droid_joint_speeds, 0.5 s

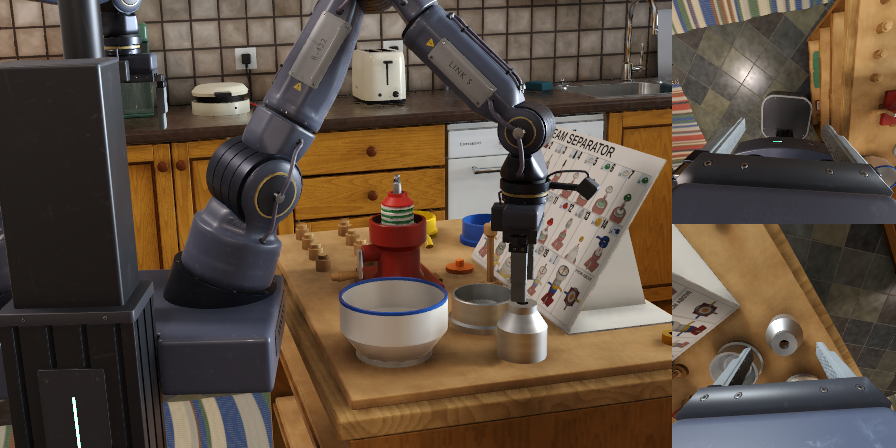R joints 52 15 -53 106 22 47 -7, 22 -586 908, 0 1 -100, -95 30 0, 90. L joints -36 18 1 95 -17 80 42, 374 49 1107, 0 0 -100, 0 -100 0, 110. Torso joints 511. Base. Camera -1197 -342 1328, 97 2 -26, 1 -100 -4

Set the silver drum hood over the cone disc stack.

[0.12, 0.12, 0.09, 0.01, 0.15, -0.08, -0.12, 0.18, 0.00, 0.00, 0.00, 0.00, 0.00, 0.00, 0.00, 0.00, 0.000, 0.000, 0.000, 0.000]
